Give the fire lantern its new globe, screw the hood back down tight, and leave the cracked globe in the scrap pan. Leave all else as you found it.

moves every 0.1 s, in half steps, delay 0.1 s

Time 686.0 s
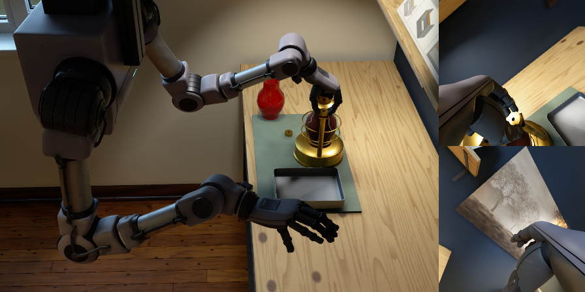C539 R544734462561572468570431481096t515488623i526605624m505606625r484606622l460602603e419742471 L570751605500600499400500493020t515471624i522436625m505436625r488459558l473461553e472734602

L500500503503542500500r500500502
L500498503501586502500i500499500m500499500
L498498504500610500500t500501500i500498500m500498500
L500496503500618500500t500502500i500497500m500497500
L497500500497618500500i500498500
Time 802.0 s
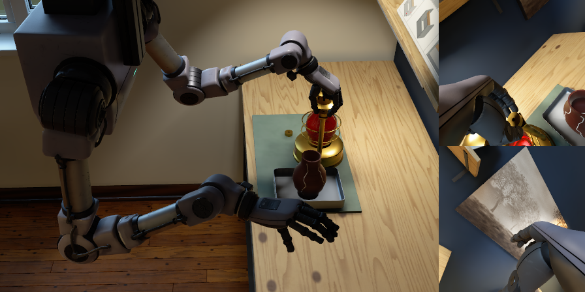C539 R544734462562572468570431481096t515488623i526605624m505606625r484606622l460602603e419742471 L570752605500600499403500524022t515473625i522435626m505436626r489460566l473462559e472732610

L498502501500544500500t501488497i500504499m500504498r500500498l500500498
L498502501500588500500t501482495i500506498m500506497r500500497
L500500503500612500500t501483495i499507498m500507497r500500497l500500497
L498498501500610500500i499508497r500500497
L500498500497574500500r500500497l500500498
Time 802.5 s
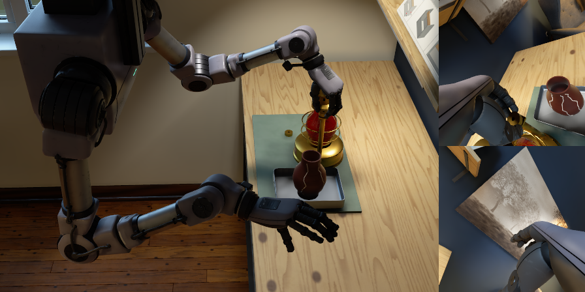C539 R544734462562572468570431481096t515488623i526605624m505606625r484606622l460602603e419742471 L570752605500600501434499575020t515471624i522436626m505437625r489460563l473462556e477726619

L500498500497530500500r500500497l500500498
Lr500500497l500500498
hold
Lr500499498l500499498
hold
Lt500492498i500504499m500504499
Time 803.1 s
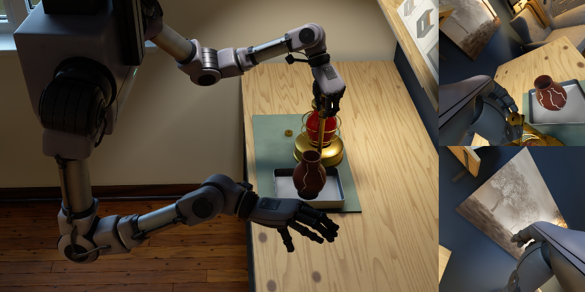C539 R544734462562572468570431481096t515488623i526605624m505606625r484606622l460602603e419742471 L570752605500600500452500588020t515471624i522436625m505436625r488459558l473462553e483721620

L500498500500498500500t500501500i500501500m500501500r500501501l500501501
L500498500500472500500i500499500m500499500
L502498499501430502500
L499500498501400502500t500500499i500499500m500499500
L500502497500388500500t500501500i500499500m500499500
L502502499500410497500t501500500i500504500m500501499r500500508l500500506
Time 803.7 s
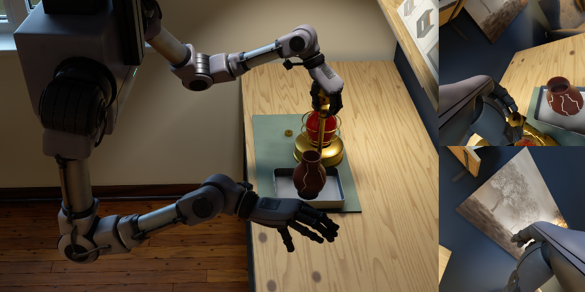C539 R544734462561572468570431481096t515488623i526605624m505606625r484606622l460602603e419742471 L570751605499600500420499561024t515473624i522434625m505435626r489460558l473463553e476727618

L500502500500456497500t500501500i500505500
L501500502502488499500i500505500
L501500502501498502500t501494499i500501499m500503499r500500501
L500500500501522502500t501488498i500505498m500505499r500500497l500500498
L497502500500568500500t501484496i499507497m500507498
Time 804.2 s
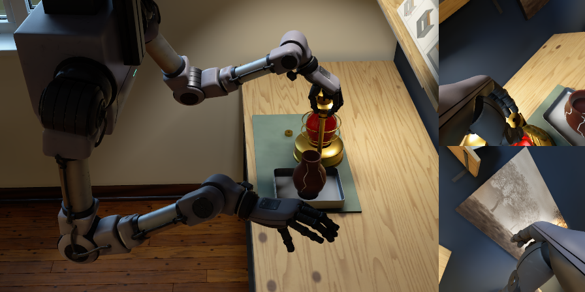C539 R544734462562572468570431481096t515488623i526605624m505606625r484606622l460602603e419742471 L571752605500600500403500524023t515474624i522436626m505436625r489460566l473463559e472732610

L498500501500602500500t501488497i499507498m500505498r500500497l500500497
L498500501500618500500t501490497i500506498r500500497
L498498501499594498500t501489497i499507498m500505498r500500497l500500498
L498498501497548500500t500487497i499508498r500500497l500500498
Lm500505498r500499497l500500498
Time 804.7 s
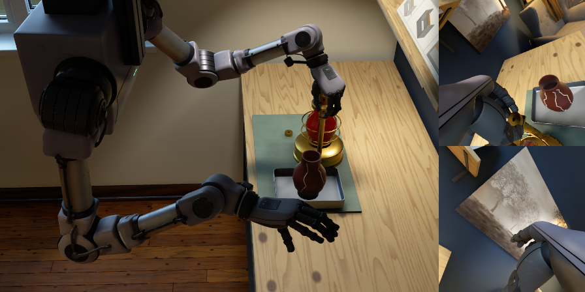C539 R544734462562572468570431481096t515488623i526605624m505606625r484606622l460602603e419742471 L570752605500600501446500584020t517472624i522436625m505437624r489460561l473463556e482722620

Lm500506498r500499497l500499498
Lt499487496l500499498
Lt499494498i500504499m500503499l500500499
L500500500500498500500t501500500i500500499m500500499r500501502l500501501
L500500500500474500500t500501500i500499500m500499500
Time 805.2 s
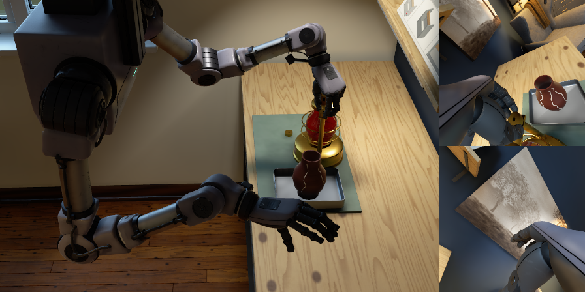C539 R544734462562572468570431481096t515488623i526605624m505606625r484606622l460602603e419742471 L570752605500600500452500588021t516472624i522435625m505437625r488459557l473462553e483721620

L499500498500432500500r500500501
L499500498500400500500t499500500i500499500m500499500
L498502497500386500500t500501500i500499500m500499500
L500500497500408500500t499500500i500504500r500500507l500500506
L502500499502454499500
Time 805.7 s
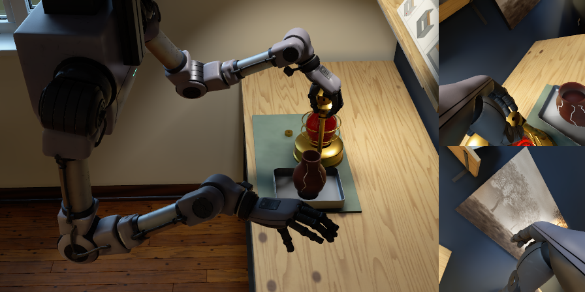C539 R544734462561572468570431481096t515488623i526605624m505606625r484606622l460602603e419742471 L570752605499600499406500535025t516473624i522433625m505434625r489459559l473463554e473729615

L501500502502486499500t499500500i499505500m500500501
L500500503t500495499i500502499m500502499l500499500
L498500501500524500500t500489498i500504498m500505498r500500498l500500498
L500500503501568502500t501484496i499507497m500507497r500500497l500500497
L501500504500602500500t501488497i500506498m500506498r500500497
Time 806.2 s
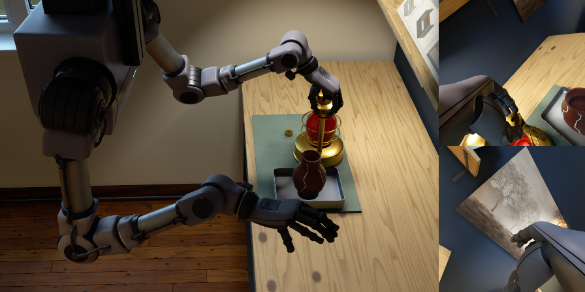C539 R544734462562572468570431481096t515488623i526605624m505606625r484606622l460602603e419742471 L570752605500600500406500535020t515471624i522437625m505435625r489459564l473462558e472731611

L501498504499614498500t500488496i500506498m500507498r500500497l500500498
L500498503499592498500t497489496m500506498r500500497l500500498
L501496502499550498500t496489497i499507498m500505498r500500497l500500498
Lr500499497l500500498
L501498502500504500500
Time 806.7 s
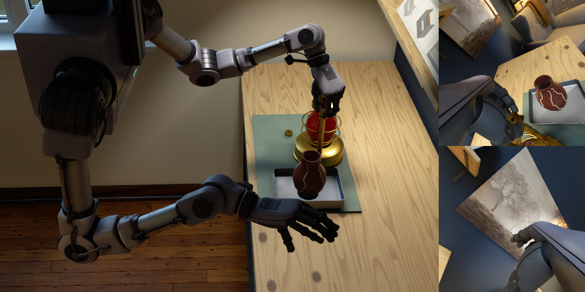C539 R544734462562572468570431481096t515488623i526605624m505606625r484606622l460602603e419742471 L570752605500600500451500587018t519469623i522437625m505436625r489459559l473462555e483722620

Lt494489497r500499498l500499498
hold
Lt497495498i500503499m500503499
Lt501500500i500499500m500501500r500500501l500501501
Lm500499500
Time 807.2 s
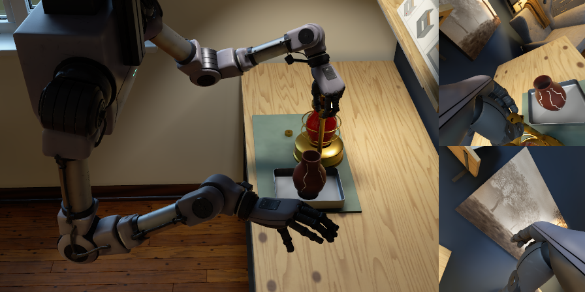C539 R544734462562572468570431481096t515488623i526605624m505606625r484606622l460602603e419742471 L570752605500600500452500588018t519469624i522436625m505435625r488458557l473462552e483722620

Lt500501500
Li500499500m500499500
Lt499501500m500499500
Lt499505500i500495500m500495500l500500501
Lt497507500r500501504l500500503
Lt496505500i500496500r500501505l500500504
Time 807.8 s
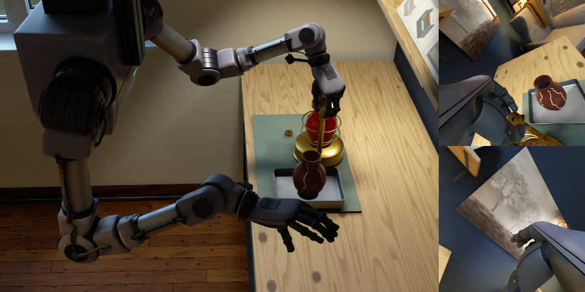C539 R544734462562572468570431481096t515488623i526605624m505606625r484606622l460602603e419742471 L570752605500600500452500588027t519474624i522432625m505431625r488458558l473463554e483721620

Li500498500r500501505l500500504
L500488500t498502500i500498500m500498500r500501504
L497464502500498500500
L479456516500490500500l500500501
L447470537500476500500r500500501
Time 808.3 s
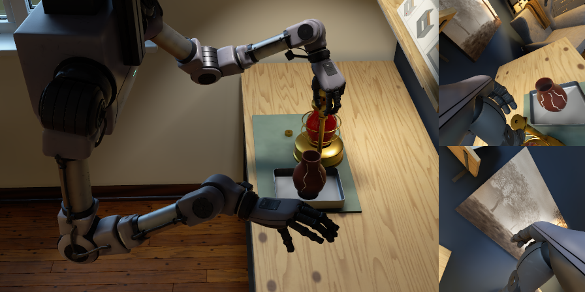C539 R544734462562572468570431481096t515488623i526605624m505606625r484606622l460602603e419742471 L569747606500600500451500587036t515479624i523428625m505428625r489460565l473463559e483721621

L423494550498466501500
L417510556498462501500
L429520555498462501500
L441528554500462500500
L448536554500460500500
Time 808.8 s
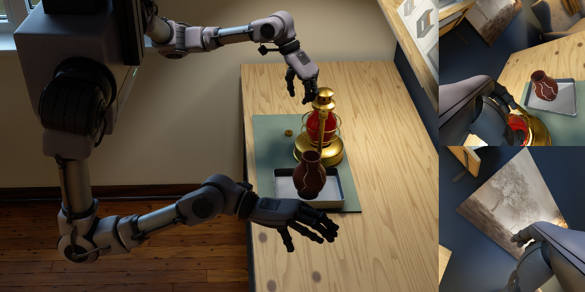C539 R544734462562572468570431481096t515488623i526605624m505606625r484606622l460602603e419742471 L552747619500600500427499568036t515479624i523428625m505427625r489460566l473463559e459714645

L455544553498460501500
L467548549497460500500
L476554548499460498500
L486562548502460499500
L495570546500462500500
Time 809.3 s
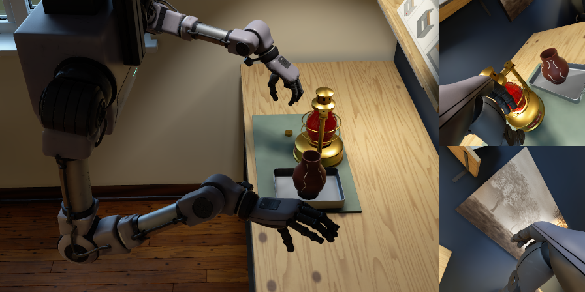C539 R544734462562572468570431481096t515488623i526605624m505606625r484606622l460602603e419742471 L542759632500600500408500538036t515479624i523428625m505427625r489460566l473463559e442700659

L505578546500460500500
L512582546502460499500
L522588543502460499500
L531594539503462500500
L535584531501468502500
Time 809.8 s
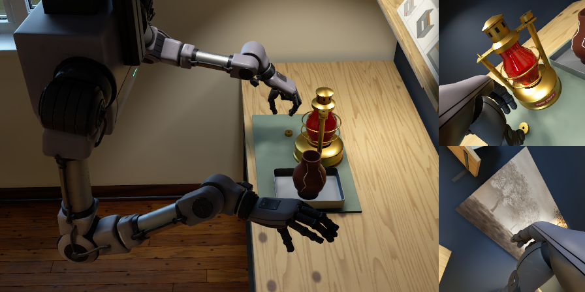C539 R544734462561572468570431481096t515488623i526605624m505606625r484606622l460602603e419742471 L545780644500600499400500504036t515479624i523428625m505427625r489460566l473463559e439717645

L532570523502474499500
L521544514502484499500
L509522506
L506506501503498500500
hold
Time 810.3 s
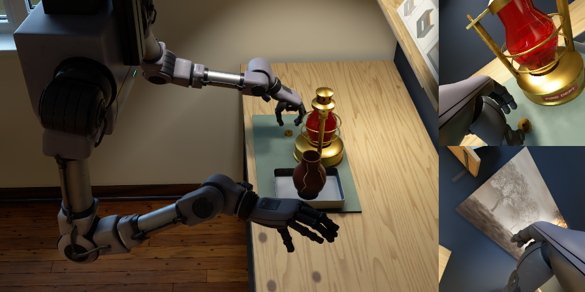C539 R544734462562572468570431481096t515488623i526605624m505606625r484606622l460602603e419742471 L550793648500600499401500488036t515479624i523428625m505427625r489460566l473463559e448727632

hold
hold
L500518500
L499538498t500495500i500502500m500502500r500500499l500500499
L499550498t500499500i500501500m500501500r500499500l500499500
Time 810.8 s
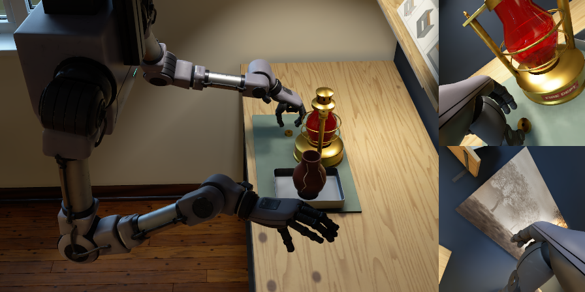C539 R544734462562572468570431481096t515488623i526605624m505606625r484606622l460602603e419742471 L551795649500600500401500488036t515479624i523428625m505427625r489460566l473463559e449728631

L500546497t500498500i500501500m500501500r500499500
L500528500500498500500t500493499i500504499m500504499r500500498l500500499
L500510500t500498500i500502500m500502500r500501500l500501500
Lt500497501i500504501m500505501
L501500502500502500500i499507501m500507501l500500501
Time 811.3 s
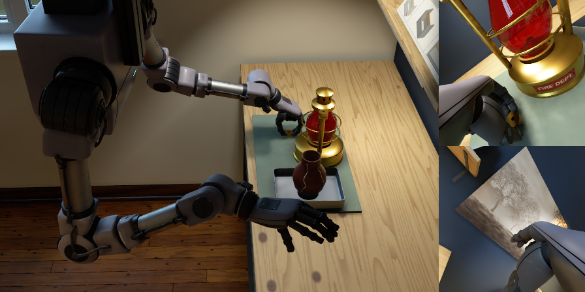C539 R544734462562572468570431481096t515488623i526605624m505606625r484606622l460602603e419742471 L550803648500600500401500487027t515473624i522432625m505431625r489460565l473463559e451731626

Lt500497500i500505500m500505500
Lt500499500i500502500m500501500
Lt501491498i500503499m500502499l500500499
Lt501485496i499506498m500506498r500500497l500500497
L500496500t501482494i499509497m500508496
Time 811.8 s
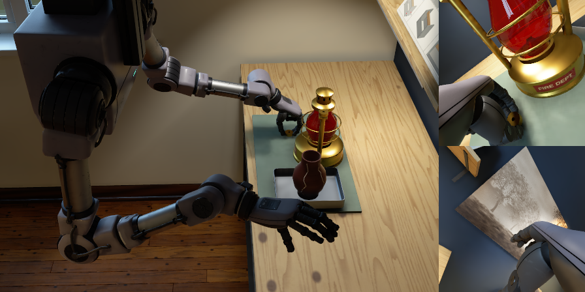C539 R544734462562572468570431481096t515488623i526605624m505606625r484606622l460602603e419742471 L551803648500600500401500488021t515472625i522436626m505435626r489460566l473462559e452730626

L500476500r500500497l500500497
L502450499500498500500t502486496m500508497r500500497
L503420498501494502500t502489497i499507498m500507498l500500498
L507402492500490503500t502487497m500508498r500500497l500500498
L512388489498486504500t502485496i499508498m500508497r500499497l500499498
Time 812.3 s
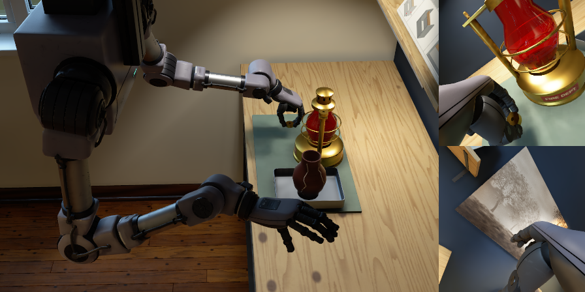C539 R544734462562572468570431481096t515488623i526605624m505606625r484606622l460602603e419742471 L551791648499600500401499485020t515471624i522436625m505436625r489460560l473462555e449729630

L516386488499484506500t502483495i499509497m500509496l500499498
L522388489501480504500r500499498l500499498
L529386489501476504500r500499498
L538394487500470503500t502482495i499508498m500508497l500499499
L545398487501466502500
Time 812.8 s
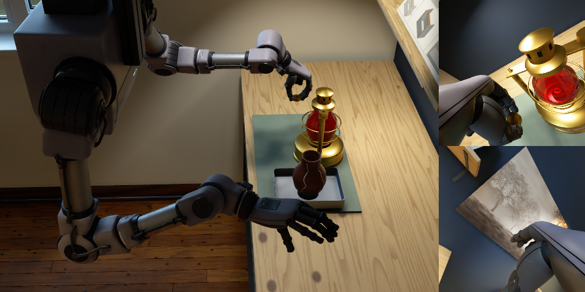C539 R544734462562572468570431481096t515488623i526605624m505606625r484606622l460602603e419742471 L556762645496600500406496467019t515471624i522437625m505436625r488459557l473461552e452723637

L550418483503464500500r500498499l500499499
L554434482502462499500
L558458481500460497500
L557478483502462496500
L545504484502468496500
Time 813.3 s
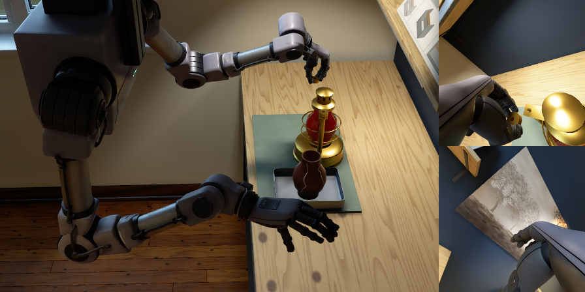C539 R544734462562572467570431481096t515488623i526605624m505606625r484606622l460602603e419742471 L569745641498600499422498438019t515471624i522437625m505436625r488457555l472460551e472726623

L530522487500478497500
L517522492
Lt502486496i499508498m500507497
L502500499502500499500t502488497i500506498m500506498
hold
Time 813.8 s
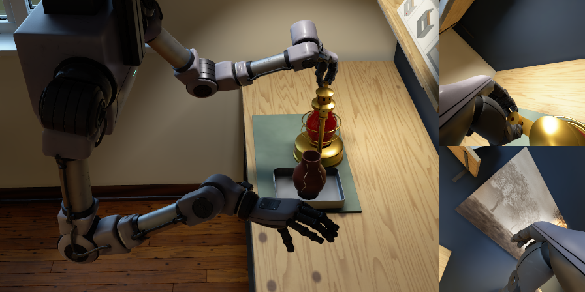C539 R544734462562572468570431481096t515488623i526605624m505606625r484606622l460602603e419742471 L575748639500600499430500428019t515471624i522437626m505436625r488457555l472460551e481726612

L500500500
hold
L501502502
L500506500
L500508500
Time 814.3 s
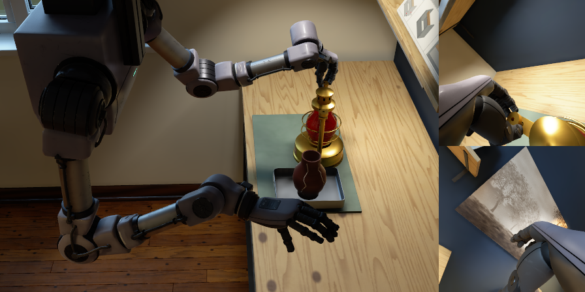C539 R544734462562572468570431481096t515488623i526605624m505606625r484606622l460602603e419742471 L575748639500600500430500428020t515471624i522436625m505436625r488457555l472460551e481726612

L500510500
L500508500
L500508500
hold
hold
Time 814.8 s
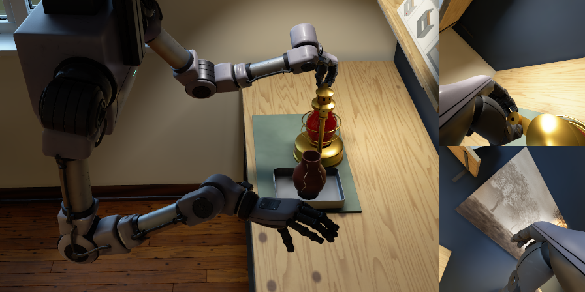C539 R544734462562572468570431481096t515488623i526605624m505606625r484606622l460602603e419742471 L575750639500600500430500428020t515471624i522437625m505436625r488457555l472460551e480727612

hold
L498502501500546500500
L498502501500592500500t501489497i500505499
L497500502500614500500
L497498502500618500500t500488497i500506499
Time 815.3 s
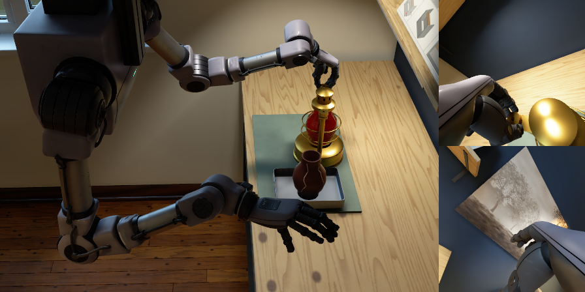C539 R544734462562572468570431481096t515488623i526605624m505606625r484606622l460602603e419742471 L575751639500600500408500461020t516471624i522436625m505436625r488457555l472460551e476726619

L497500502499618498500t499487496i500507498
L497500502497618500500t499486496m500507497
L497500502497618500500
L498500504499608498500t500490498i500505499m500505498
L500498503499570498500t500497500i500502500m500502500
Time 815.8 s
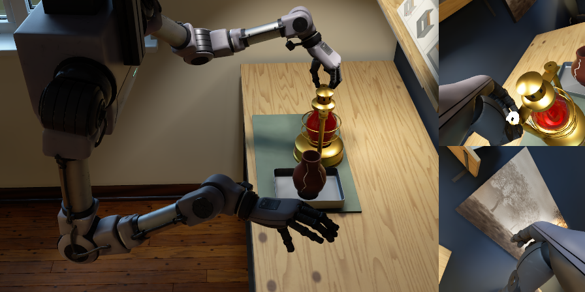C539 R544734462562572468570431481096t515488623i526605624m505606625r484606622l460602603e419742471 L574751639499600501420499560019t515471624i522437625m505436625r488457555l472460551e477714636

L500498503497518500500t501500500i500499500m500500501
L500500503498460501500t500500499m500499500
L501500502501414502500t500500499
L502500499500392500500t500501500i500499500m500499499
L502500499500384497500t500503500i500498499m500498499
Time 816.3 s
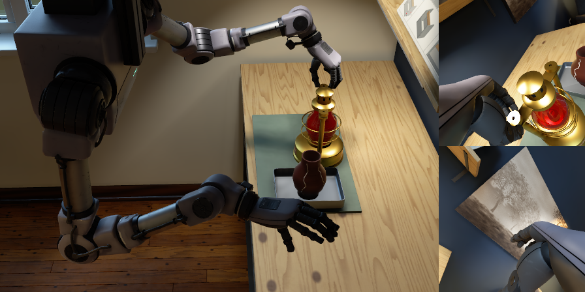C539 R544734462562572468570431481096t515488623i526605624m505606625r484606622l460602603e419742471 L574751639499600500410499543023t516472624i522434626m505433626r488457555l472460551e477713637

L503500500502382499500t500503500i500497499m500497499
L502500499500382500500i500498500m500498500
L503500498500384500500t499501500r500502504l500501503
L502502499503390500500t499499500i500501500m500501500r501503511l501502509
L502502499503430500500t499496500i500505500m500505500
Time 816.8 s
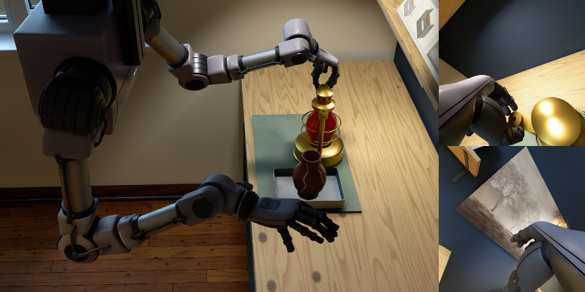C539 R544734462561572468570431481096t515488623i526605624m505606625r484606622l460602603e419742471 L575751639500600499417500445029t516475624i522431626m505431625r488458558l473461553e475726621

Li499505500
Lt500501500i500505500m500505500
L500500500501506502500t500501500i500505500m500505500
L500500500501544502500t500494499i500502499m500501499r500500499l500500499
L497502500501588502500t501488497i500503498m500502498r500500497l500500497
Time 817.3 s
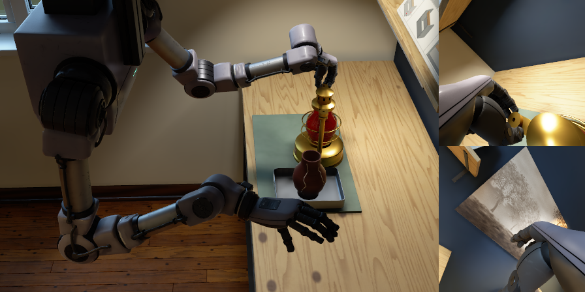C539 R544734462562572468570431481096t515488623i526605624m505606625r484606622l460602603e419742471 L575751639500600500427500431023t515475624i522437626m505437626r489460566l473462560e480727612

L496502501500612500500t501485496i500505498m500504498
L497500500497616500500t501488497r500500497l500500498
L499498498497618500500i499508498r500500497l500500498
L497500500497618500500t500490498r500500497l500500498
L498500501497618500500r500500497l500500498
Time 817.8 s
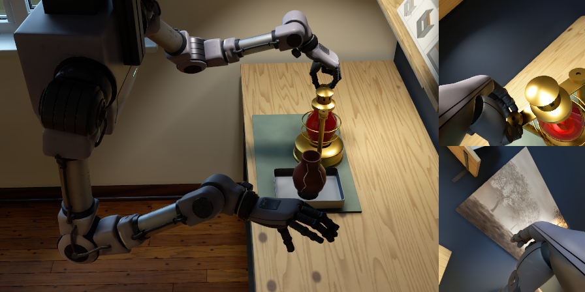C539 R544734462562572468570431481096t515488623i526605624m505606625r484606622l460602603e419742471 L575751639499600501403499523020t515471624i522435625m505437625r489460561l473462556e472719633

L498498501497610500500t500492498i500506498
L497498500499570498500t500497499i500502499m500501499r500500501l500500501
L497498500499520498500t501500500i500499500m500499500
L497498500498458501500t501500500
L500498500500414503500t500501500i500499500m500499500
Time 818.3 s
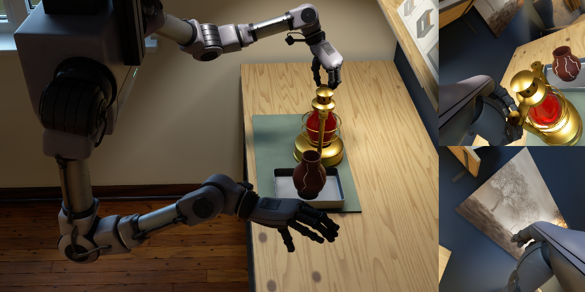C539 R544734462562572468570431481096t515488623i526605624m505606625r484606622l460602603e419742471 L574751639500600500430500571022t515472624i522434625m505435625r489460561l473462556e483710635

L500500497500390500500i500499500
L500500497499384498500t500502500i500498500m500499500
L502500499499382498500
L503500500502382499500t500501500
L503500498502382499500m500498500r500500502l500500501
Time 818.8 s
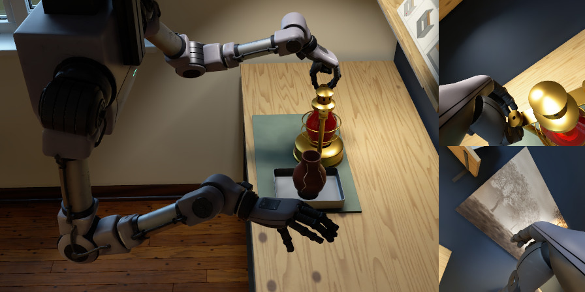C539 R544734462561572468570431481096t515488623i526605624m505606625r484606622l460602603e419742471 L574751639499600499401499483026t515474624i522431625m505434625r489460561l473462556e472721630

L503500498502388499500t500499500i500502500m500502500r500500505l500500504
L502500499503428500500t500496500i500505500m500505500
Li500505500r500500503
Lt500501500i499505500m500501500
L500500500500506500500t500497499i500501499m500501499
